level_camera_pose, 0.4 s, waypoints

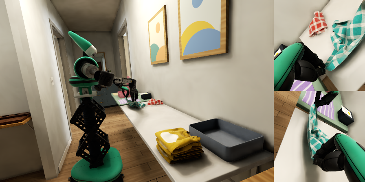R -67 296 1289, 0 100 -1, 1 1 100, 0, tips 15 41 125, 21 52 126, 5 49 126, -13 47 121, -28 49 109. L -153 300 1518, -1 100 0, -100 -1 0, 0, tips 15 -39 125, 21 -51 126, 3 -49 125, -13 -47 122, -28 -49 109. Base. Camera 408, -1 16 99, 100 9 0
R483574572500600499501501600000t500500500i500500500m500500500r500500500l500500500 L462575629499600500400499500000t500500500i500500500m500500500r500500500l500500500 B500500500

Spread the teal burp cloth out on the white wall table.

R486564571501600497514502599000t505540477i498478489m500489494r500501500 L466564630502600499400502501000t505459477i497526487m502510494l500499500
